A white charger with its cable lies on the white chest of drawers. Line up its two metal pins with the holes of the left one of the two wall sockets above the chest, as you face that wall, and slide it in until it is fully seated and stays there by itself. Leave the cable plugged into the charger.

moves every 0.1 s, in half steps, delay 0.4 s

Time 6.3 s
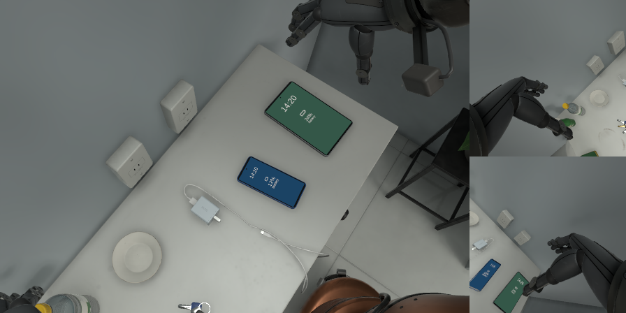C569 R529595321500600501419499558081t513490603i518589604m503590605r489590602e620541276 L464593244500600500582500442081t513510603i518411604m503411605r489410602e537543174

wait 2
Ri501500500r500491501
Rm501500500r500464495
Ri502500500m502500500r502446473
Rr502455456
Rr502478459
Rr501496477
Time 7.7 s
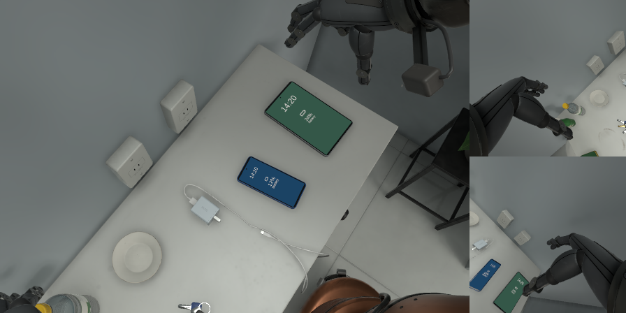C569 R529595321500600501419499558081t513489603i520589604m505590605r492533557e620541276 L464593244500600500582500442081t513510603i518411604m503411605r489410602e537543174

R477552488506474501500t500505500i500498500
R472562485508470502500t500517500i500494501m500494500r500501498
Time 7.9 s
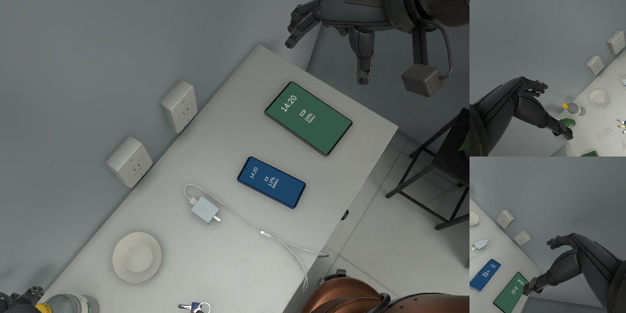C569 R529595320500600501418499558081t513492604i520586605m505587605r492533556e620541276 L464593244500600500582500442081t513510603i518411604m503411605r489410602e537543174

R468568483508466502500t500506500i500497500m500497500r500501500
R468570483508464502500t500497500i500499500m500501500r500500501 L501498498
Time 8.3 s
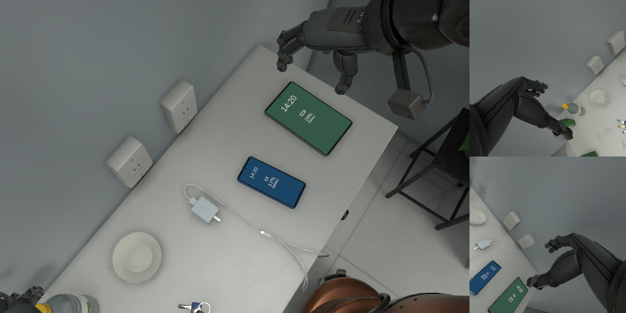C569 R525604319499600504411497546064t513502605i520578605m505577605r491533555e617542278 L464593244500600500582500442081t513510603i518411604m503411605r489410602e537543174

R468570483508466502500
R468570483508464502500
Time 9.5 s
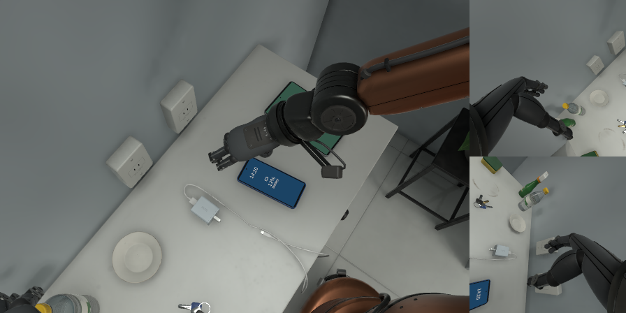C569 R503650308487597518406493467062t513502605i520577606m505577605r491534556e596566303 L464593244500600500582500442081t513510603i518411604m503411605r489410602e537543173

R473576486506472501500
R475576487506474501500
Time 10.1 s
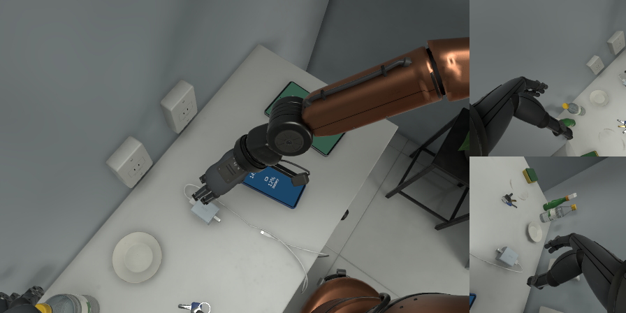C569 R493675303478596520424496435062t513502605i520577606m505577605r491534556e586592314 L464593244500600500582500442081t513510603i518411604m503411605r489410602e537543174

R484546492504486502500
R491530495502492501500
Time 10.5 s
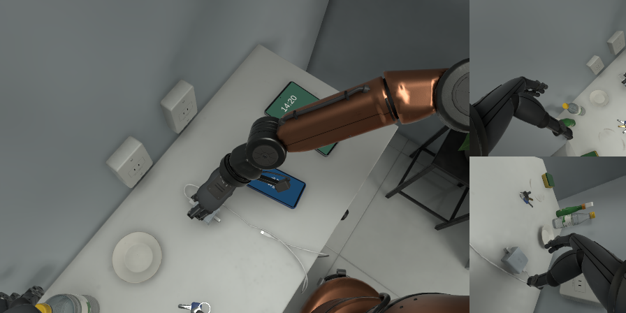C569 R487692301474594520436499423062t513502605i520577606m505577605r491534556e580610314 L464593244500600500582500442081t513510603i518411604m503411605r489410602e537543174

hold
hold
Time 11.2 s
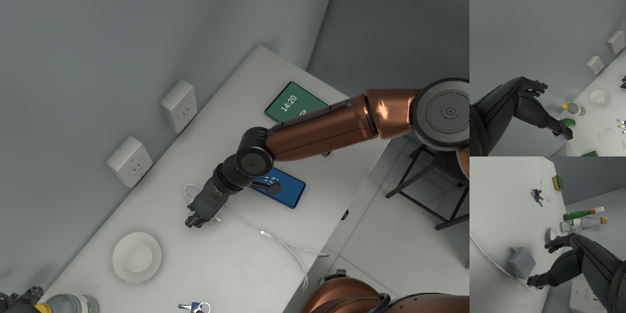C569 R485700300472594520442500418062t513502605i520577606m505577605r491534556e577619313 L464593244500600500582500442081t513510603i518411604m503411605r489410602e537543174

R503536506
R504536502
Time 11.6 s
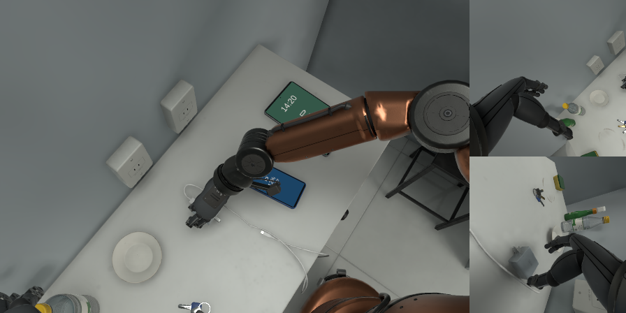C569 R485702300472594520442500418062t513502605i520577606m505577605r491534556e577621313 L464593244500600500582500442081t513510603i518411604m503411605r489410602e537543174

R500514500
R500506500
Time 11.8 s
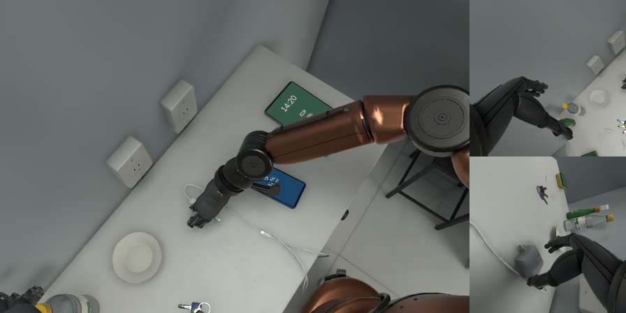C569 R486706301472594520442500419062t513502605i520577606m505577605r491534556e577624312 L464593244500600500582500442081t513510603i518411604m503411605r489410602e537543174

hold
hold
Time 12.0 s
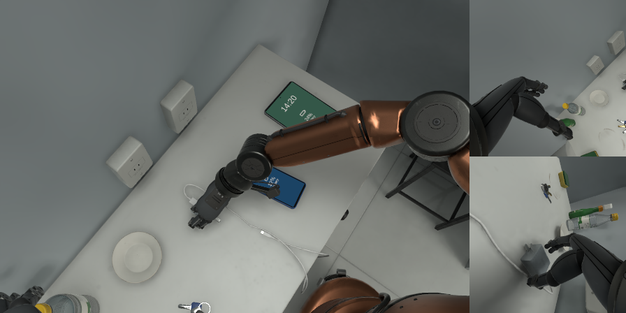C569 R486710301472594520441500419062t513502605i520577606m505577605r491534556e577627312 L464593244500600500582500442081t513510603i518411604m503411605r489410602e537543174

Rm500499500
Rt500511500i500489500m500488500
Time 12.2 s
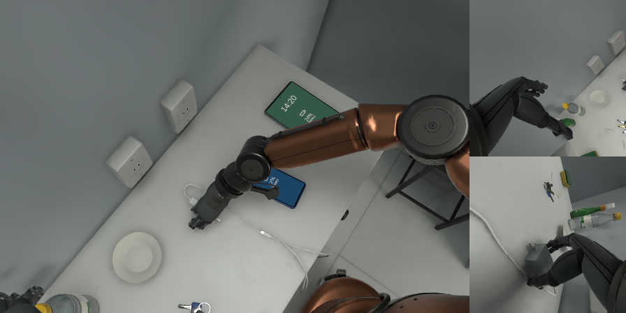C569 R486712301472594520442500419062t513502605i520577606m505577605r491534556e577629311 L464593244500600500582500442081t513510603i518411604m503411605r489410602e537543174

hold
Ri500490500
Rt500502500i500495500m500500499
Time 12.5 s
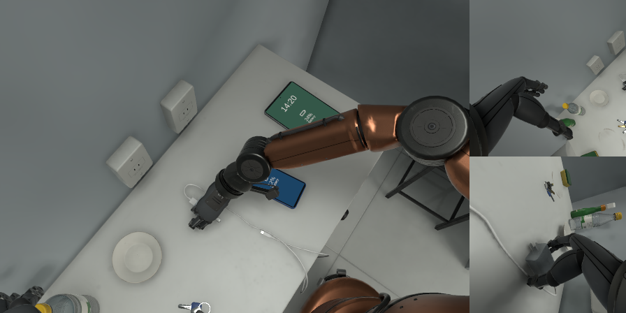C569 R486712301472594520441500419062t513502605i520577606m505577605r491534556e576629311 L464593244500600500582500442081t513510603i518411604m503411605r489410602e537543174

Rt500503500m500502500
Ri500500499
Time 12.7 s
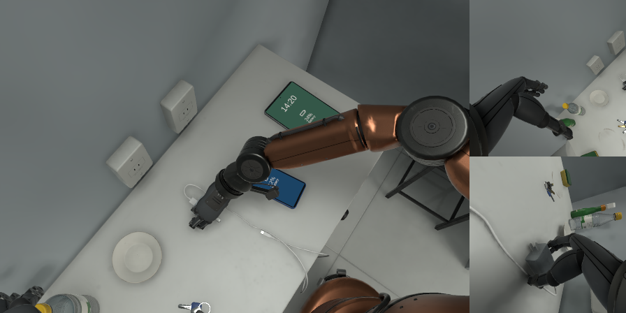C569 R486712301472594520441500419053t513506605i520572606m505571606r491534556e576629311 L464593244500600500582500442081t513510603i518411604m503411605r489410602e537543174

hold
Rt500507499i500494499m500496499r500500499
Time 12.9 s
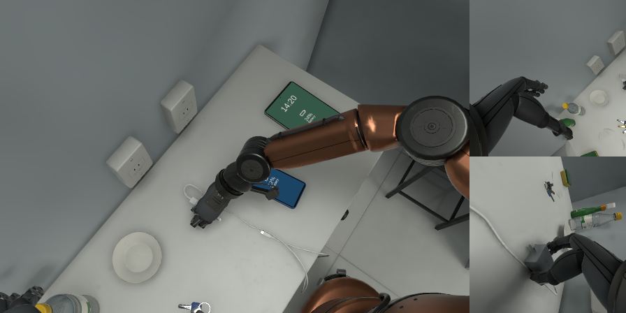C569 R486712301472594520441500419043t513510605i520566606m505567605r491534556e576629311 L464593244500600500582500442081t513510603i518411604m503411605r489410602e537543174

Rt502521495i499487498m500489497r500500498
Rt503534489i498480496m500482495r500500497
R500496500500504500500t503536488i498480495m499482495
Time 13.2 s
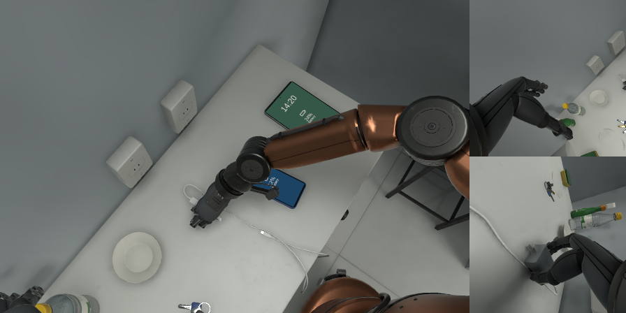C569 R486712301472594520441500419044t513511605i520566606m505568605r491534556e576629311 L464593244500600500582500442081t513510603i518411604m503411605r489410602e537543174

R500494500500510500500t503532490i498481496m499484496r500500498
R498492499500518500500t502527493i499483497m499486497r500500498
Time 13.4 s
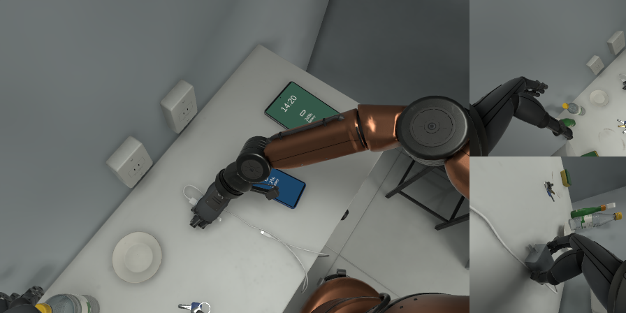C569 R486712301472594520441500419043t513512605i520566605m505568605r491534556e576629311 L464593244500600500582500442081t513510603i518411604m503411605r489410602e537543174

R499490497500528500500t502522495i499486498m500488497r500500498
R499492497500534500500t501517497i499488498m500491498r500500498
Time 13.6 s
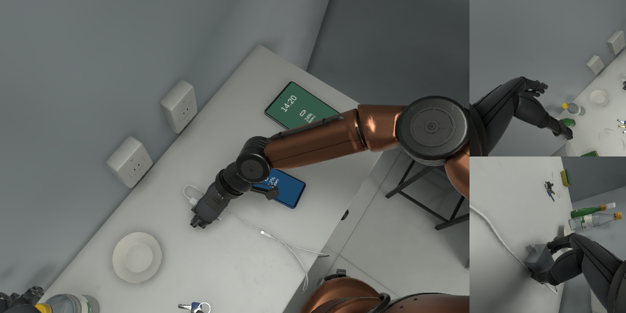C569 R486712301472594520441500419040t513513604i520565605m505566605r491534555e576629311 L464593244500600500582500442081t513510603i518411604m503411605r489410602e537543174

R501496498500538500500t501513498i499489499m500492499r500500498
R501498498501538498500t501511499i499491499m500494499r500500498
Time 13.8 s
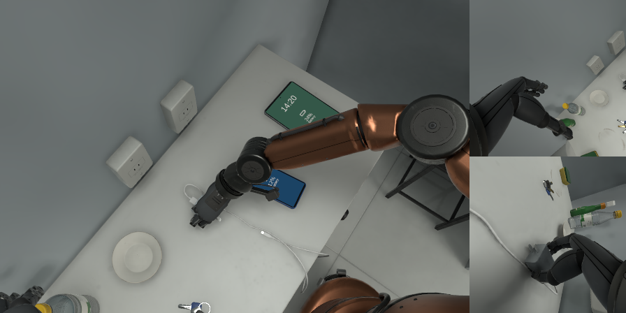C569 R486712301473594521440500420038t513514604i520565605m505565605r491534553e576627311 L464593244500600500582500442081t513510603i518411604m503411605r489410602e537543174

R500498500501538498500t501509499i499492499m500495499r500501498
R499498502500538500500t501508499i500494499m500496499r500501499
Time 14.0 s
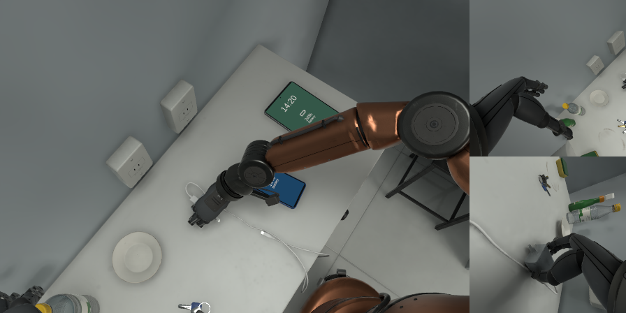C569 R486711301475594523433500425039t513513605i520564605m505565605r491534552e575623311 L464593244500600500582500442081t513510603i518411604m503411605r489410602e537543174

R499498502502538501500t500507499m500497499r500501500
R500498500503538499500i500495499r500500502
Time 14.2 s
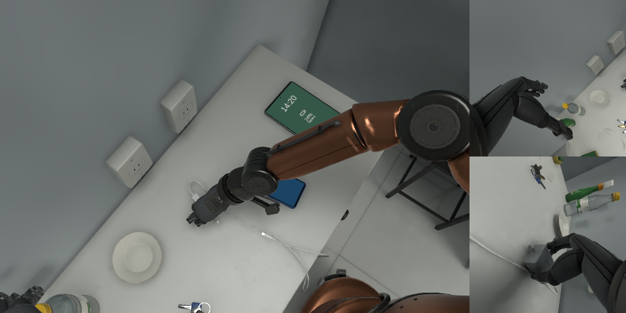C569 R486711301479594526421500438040t512512605i520564605m505565605r491534550e571616308 L464593244500600500582500442081t513510603i518411604m503411605r489410602e537543174

R498498499501538498500
R498498499501538498500t501512499i499493499m500495499
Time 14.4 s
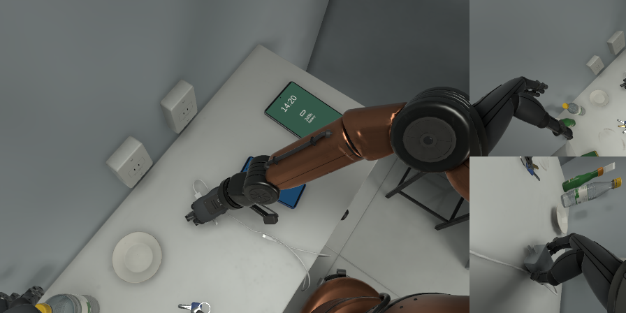C569 R486710301483594529413500450040t512511605i520563606m505564606r491534549e565610303 L464593244500600500582500442081t513510603i518411604m503411605r489410602e537543174

R500498500503538499500t501515499i499492499m500494499r500501499
R500500500502538501500t501517498i499491499m500493499r500501498
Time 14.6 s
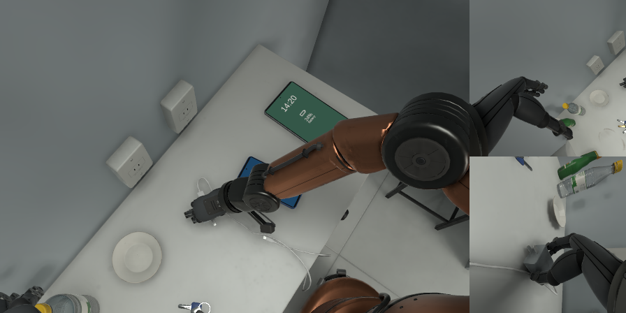C569 R486711301487594531407500463041t512510605i521563606m505564605r491535549e560605296 L464593244500600500582500442081t513510603i518411604m503411605r489410602e537543174

R498500499500538500500
R498500499501538498500t501514498i499492498m499494498r500501498
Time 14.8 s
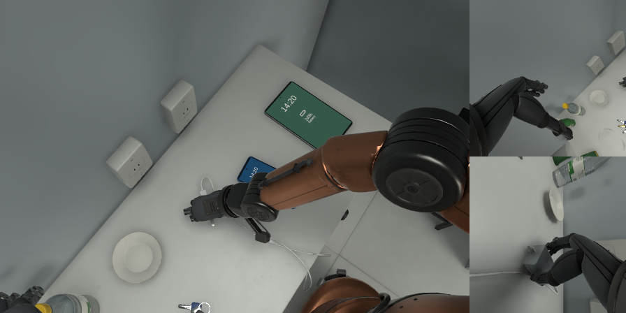C569 R486710301492594533403500477041t512510605i521563605m505564605r491535550e555603288 L464593244500600500582500442081t513510603i518411604m503411605r489410602e537543174

R500498500501538498500t501511499i499493499m499496499
R500500500502538501500t501509499i499494499r500499500
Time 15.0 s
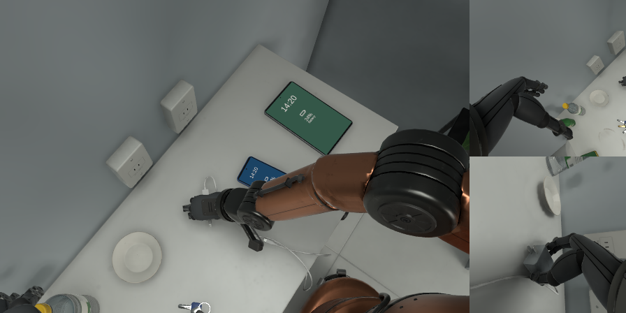C569 R485710301496594534401500488040t512510605i521563606m506564605r491535551e551601280 L464593244500600500582500442081t513510603i518411604m503411605r489410602e537543174

R500506500502536501500t501508499i499495499m500497499r500499502
R500506500501530498500m500497499
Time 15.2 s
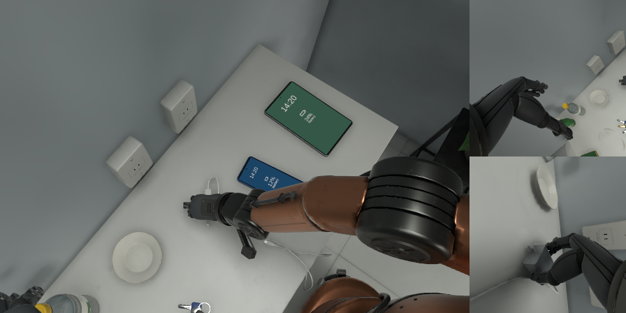C569 R486710301502594534400500506040t512511605i521563606m506564606r491535549e548601273 L464593244500600500582500442081t513510603i518411604m503411605r489410602e537543174

R498506499501522498500t501508499r500499503
R499502497502512501500t501510499i499494499m500496499
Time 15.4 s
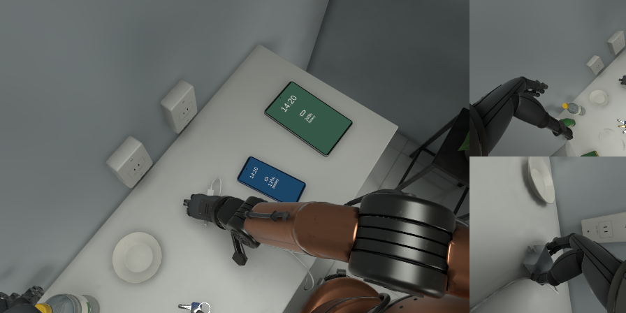C569 R486710301507594533402500520040t512511605i521562606m505564606r491536548e545603263 L464593244500600500582500442081t513510603i518411604m503411605r489410602e537543174

R501500498t501514499i499492499m500495499r500501500
R502500501t501516498m500494498r500501498
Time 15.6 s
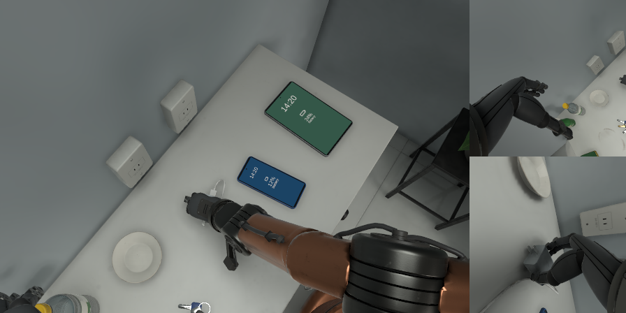C569 R486711301511594532406500534041t512510605i520563606m505564606r491535548e543606254 L464593244500600500582500442081t513510603i518411604m503411605r489410602e537543174

hold
Rt501514499m500495499r500501498
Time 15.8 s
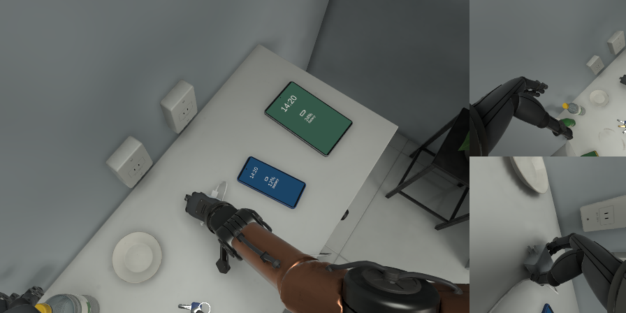C569 R485712301515594531409501542041t512510605i520562605m505564605r491535550e542611245 L464593244500600500582500442081t513510603i518411604m503411605r489410602e537543174

Rt501512499i500493499m500496499r500501498
Rt501511499i500494499r500500499
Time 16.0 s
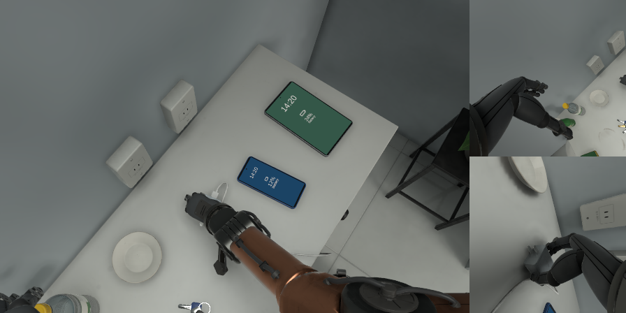C569 R485712301515594531410500543040t512510605i520562606m505564605r491534551e542612243 L464593244500600500582500442081t513510603i518411604m503411605r489410602e537543174

Rt501504500i500501500m500502500r500499502
Rt501496500i499510500m500509500r500499504
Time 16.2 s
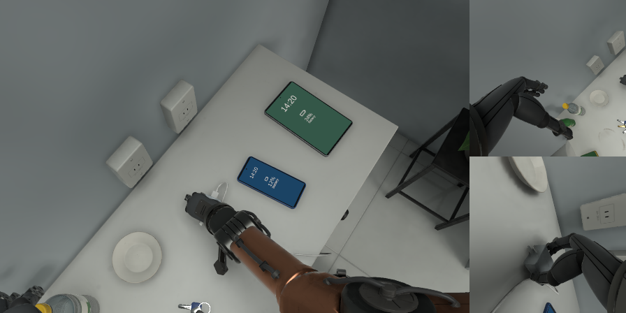C569 R485712301515594531410500543040t512511605i520563606m505564605r491535549e542612243 L464593244500600500582500442081t513510603i518411604m503411605r489410602e537543174

Rt500492500i500513500m500512500r500499505
Rt500491499i499513499m500511499r500499505
Rt500494500i500507500m500506500r500499504
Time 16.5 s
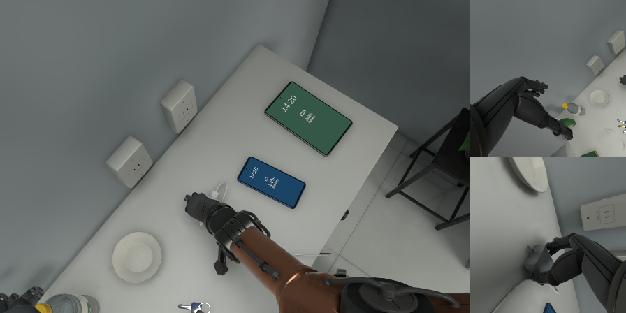C569 R485712301515594531410500543040t512510605i521563606m506564605r491536548e542612243 L464593244500600500582500442081t513510603i518411604m503411605r489410602e537543174

Ri500502500
hold
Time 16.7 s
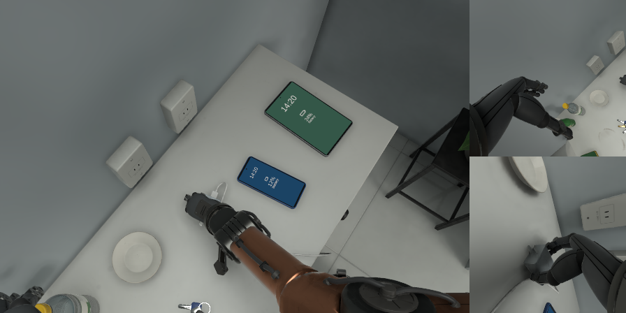C569 R485712301515594531410500543043t512510605i520566606m506567605r491535550e542612243 L464593244500600500582500442081t513510603i518411604m503411605r489410602e537543174

R502500501497500501500
R502502501492500502500
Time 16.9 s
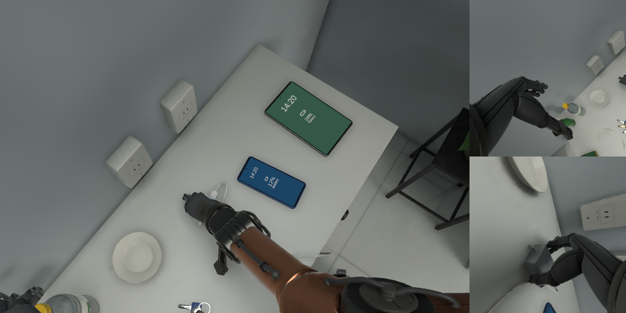C569 R485712301515594531410500543058t512505605i520575606m506575605r491535553e542612243 L464593244500600500582500442081t513510603i518411604m503411605r489410602e537543174

R504502502486500506500
R504500505477500510500
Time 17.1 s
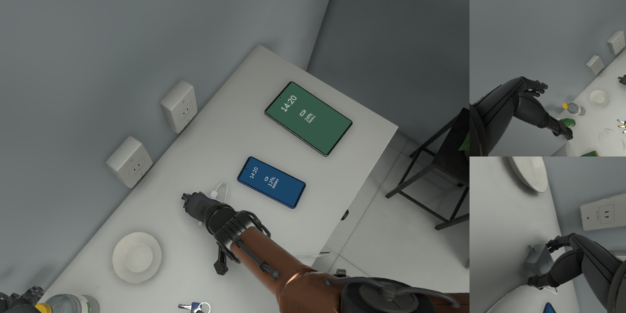C569 R485712301515594531410500543063t512502605i520578606m506577605r491534555e542612243 L464593244500600500582500442081t513510603i518411604m503411605r489410602e537543174

R503498506470498514500
R503496506469498515500
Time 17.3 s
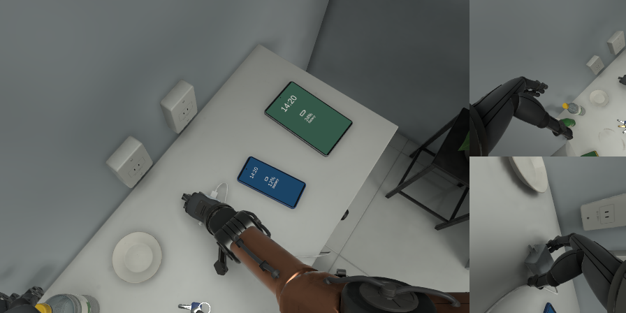C569 R485712301515594531410500543063t512502605i520577606m506577605r491534555e542612244 L464593244500600500582500442081t513510603i518411604m503411605r489410602e537543174

R502496505469500515500
R502498505467498516500
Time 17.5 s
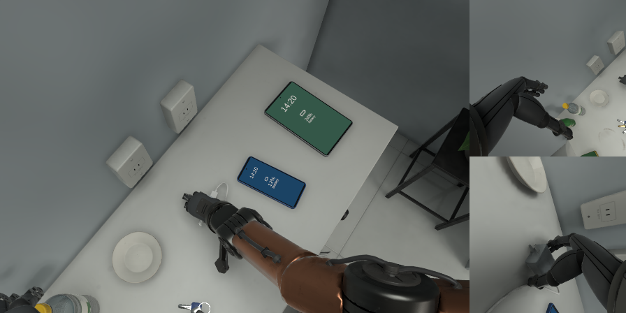C569 R486713301513596526410501543063t512502605i520577606m506577605r491534555e542609251 L464593244500600500582500442081t513510603i518411604m503411605r489410602e537543174

R502498505467498516500
R503498506467500516500
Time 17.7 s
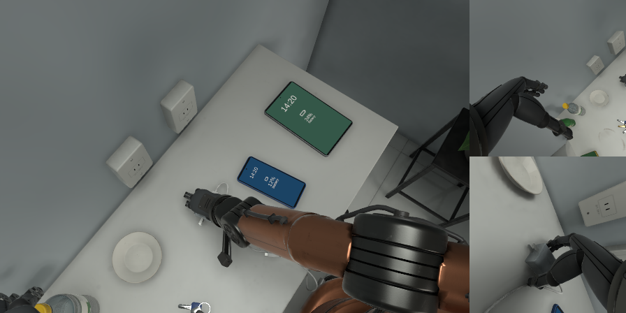C569 R486713301509598518410501543063t512502605i520577606m506577605r491534555e545604265 L464593244500600500582500442081t513510603i518411604m503411605r489410602e537543174

R503500506465498515500
R503500506467498516500
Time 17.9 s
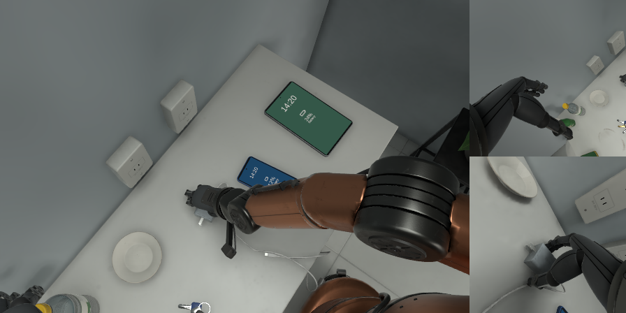C569 R486712301502600504410501543063t512502605i520577606m506577605r491534555e550603278 L464593244500600500582500442081t513510603i518411604m503411605r489410602e537543174

R503500506467500514500
R503502506467500514500
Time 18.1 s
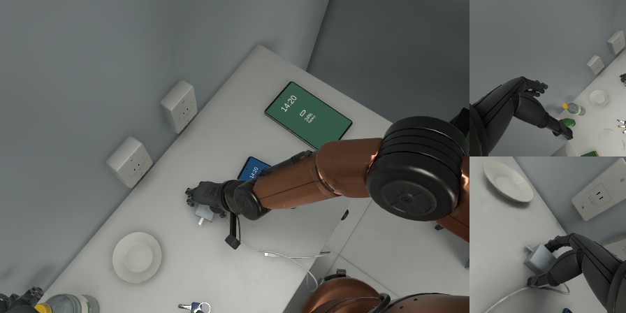C569 R486712302497600492409500542063t512502605i520577606m506577605r491534555e556605290 L464593244500600500582500442081t513510603i518411604m503411605r489410602e537543173

R503502506467498516500
R505504507467498516500
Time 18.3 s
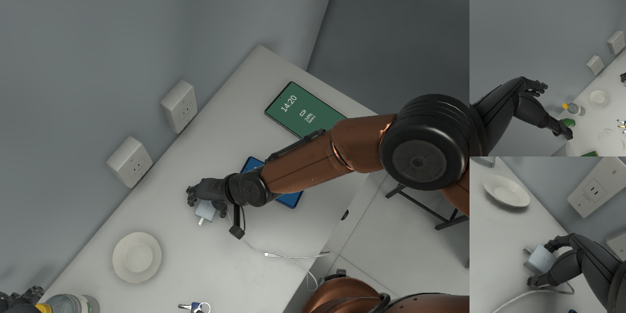C569 R486712302491597479409501541063t512502605i520577606m506577605r491534555e563609300 L464593244500600500582500442081t513510603i518411604m503411605r489410602e537543174

R504504509468500517500
R504504509469500515500
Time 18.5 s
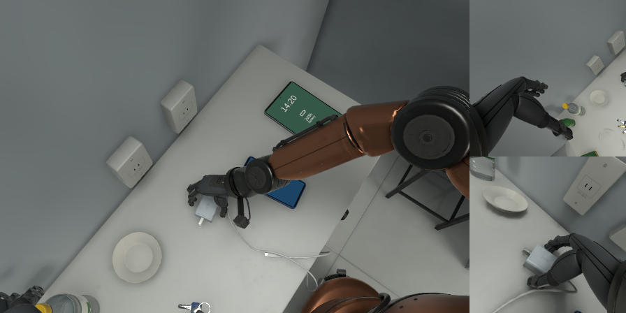C569 R486712303486594467409501541063t512502605i520577606m506577605r491534555e570614307 L464593244500600500582500442081t513510603i518411604m503411605r489410602e537543174

R505504507473500513500
R503504504478500511500
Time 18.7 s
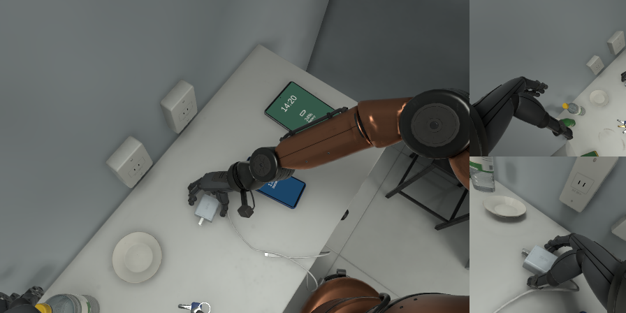C569 R486712303481588456409501541063t512502605i520577606m506577605r491534555e576622312 L464593244500600500582500442081t513510603i518411604m503411605r489410602e537543174

R501502503485500508500
R502500501
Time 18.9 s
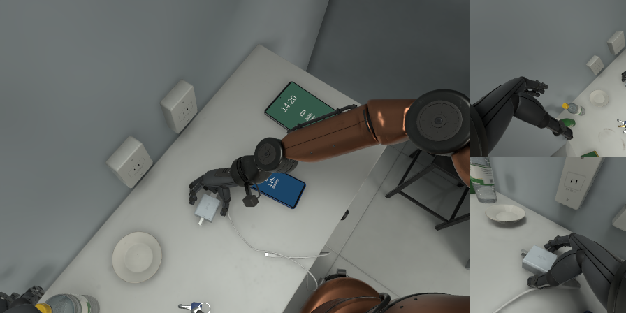C569 R487712304476581446409500540063t512502605i520577606m506577605r491534555e582630315 L464593244500600500582500442081t513510603i518411604m503411605r489410602e537543174

hold
hold
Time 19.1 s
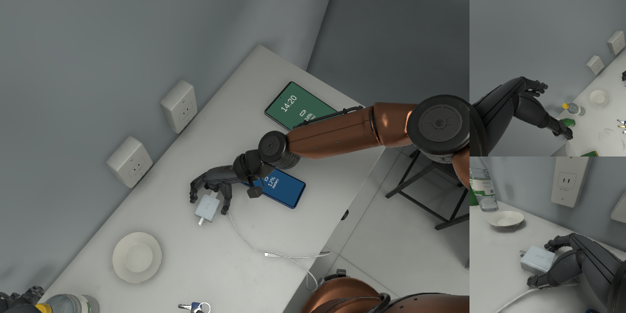C569 R487712304473573438408500540063t513502605i520577606m506577605r491534555e585636315 L464593244500600500582500442081t513510603i518411604m503411605r489410602e537543174

Rt500502500i500498500m500497500
Rt500503500i500497500m500495500
